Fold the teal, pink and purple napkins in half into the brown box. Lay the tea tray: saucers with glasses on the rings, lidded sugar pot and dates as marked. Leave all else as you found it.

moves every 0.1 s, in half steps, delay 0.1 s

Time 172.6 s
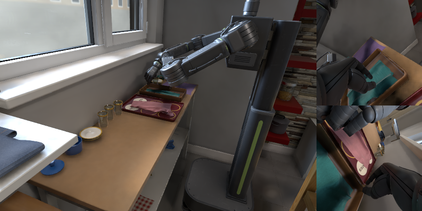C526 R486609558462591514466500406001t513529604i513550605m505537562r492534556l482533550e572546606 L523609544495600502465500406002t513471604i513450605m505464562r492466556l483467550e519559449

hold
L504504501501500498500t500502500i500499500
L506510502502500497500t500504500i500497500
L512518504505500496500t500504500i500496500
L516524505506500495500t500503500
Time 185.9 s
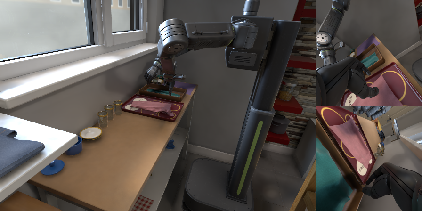C526 R486609558462591514466500406001t513529604i513550605m505537562r492534556l482533550e572545606 L521606511499600502483502402022t513485604i512437605m505464562r492466556l483467550e512520427

hold
L503500500
hold
hold
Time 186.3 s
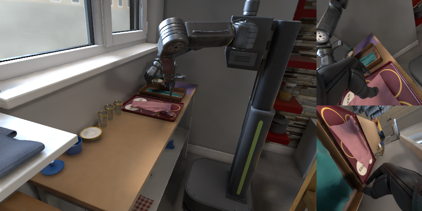C526 R486609558462591514466500406001t513529604i513550605m505537562r492534556l482533550e572545606 L521607510500600500483500402022t513485604i512437605m505464562r492466556l483467550e512520427

hold
hold
hold
L504498501
hold
hold
L504500501
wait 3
R499500494500498500500t500499500 L502500501e500504500
R497500485500496500500t500497500i500502500 L502502501e501512498
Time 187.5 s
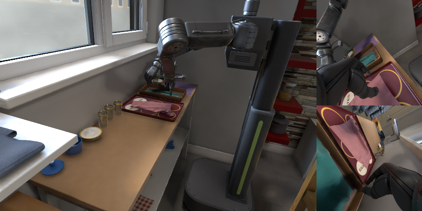C526 R486609558462591514466500406001t513529604i513550605m505537562r492534556l482533550e572545606 L521607511500600500483500402022t513485604i512437605m505464562r492466556l483467550e512520428

R491502470499492502500 L501504506500498500500
R484504455499488502500t500497500i500503500 L499508507500496500500
R477508442500486503500t500496500i499504500 L497512510502494501500
R470508431500482503500t500498500i499503500 L496514512502494501500
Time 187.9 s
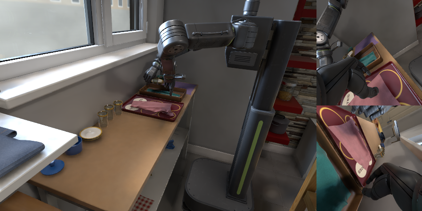C526 R483610553461591512471499404007t513525604i513553605m505537562r492534556l482533550e569547602 L521608512500600500484500401022t513485604i512437605m505464562r492466556l483467550e512522427

R468510424499482504500t500496500i500505500 L496516512502494501500
R467510421499480504500t500498500i500503500 L497516513502494501500t500501500
R467510419499480504500t500495500i500505500 L497516513500494500500
R469510420499480504500t500497500i500502500 L497516513500492500500
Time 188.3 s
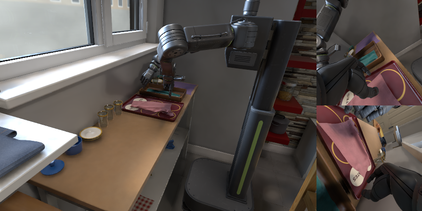C526 R478612541458590507481499402013t513522604i513558605m505537562r492534556l482533550e563550592 L520610513500600501487501401023t513485604i512437605m505464562r492466556l483467550e512526429

R467510421501480506500t500494500i500505500 L497516513502492501500
R467510421501480506500t500498500i500502500 L497518513i500499500
R468516427500484503500t500496500i500504500 L497522513502494501500
R472522432500486503500 L497528510
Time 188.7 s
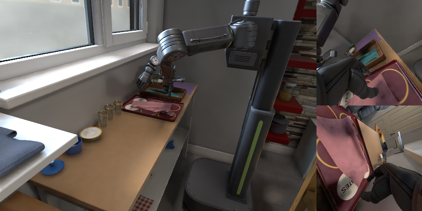C526 R473613530456590503490499401018t512518604i513561605m505537562r492534556l482533550e557553579 L519613515500600501490501400023t513486604i512436605m505464562r492466556l483467550e512529430

R475530445t500497500 L498534509500496500500
R479532456500494503500 L499534507
R486528469 L501530506
R493522479 L502522504
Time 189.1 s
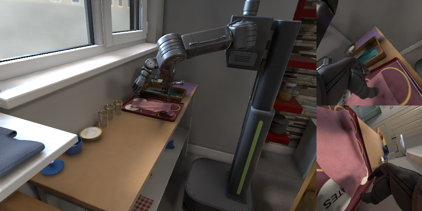C526 R468619521455589501495498400022t512515604i513563605m505537562r492534556l482533550e553555564 L518618517500600501492501400024t513486604i512436605m505464562r492466556l483467550e512534431

R499512489
L503506502
hold
hold
